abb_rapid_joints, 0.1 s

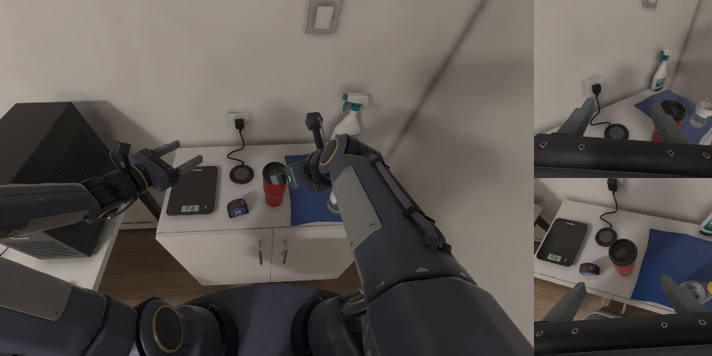R joints -115 41 -109 128 45 38 137, 384 -91 309, 57 20 -80, 34 -94 0, 104. L joints 21 11 -2 129 99 51 28, 473 188 297, 75 -63 -21, -64 -77 0, 78. Torso joints 541. Camera 45 -3 746, 60 -3 -80, -5 -100 0
T_ROB_R: MoveAbsJ [-114.5,40.7,-108.7,128.1,45.4,37.6,137.1], vmax, fine, tool0;
T_ROB_R: g_MoveTo 104.1;
T_ROB_L: MoveAbsJ [20.7,10.8,-1.5,129.0,98.6,50.6,27.8], vmax, fine, tool0;
T_ROB_L: g_MoveTo 78.1;
Set_torso [540.6];

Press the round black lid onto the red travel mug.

Stop;
